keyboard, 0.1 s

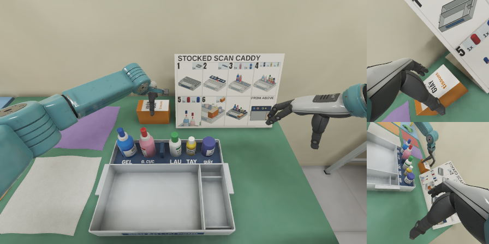R 286 354 276, 1 100 0, -71 1 70, 96, tips 15 -12 123, 21 106 124, 4 106 126. L -126 485 530, 0 100 0, 1 0 -100, 96, tips 15 9 124, 21 -102 125, 4 -102 125. Base. Head 0 49. Camera 577, 0 75 66, 100 0 0

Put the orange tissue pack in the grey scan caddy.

L> f2 x1
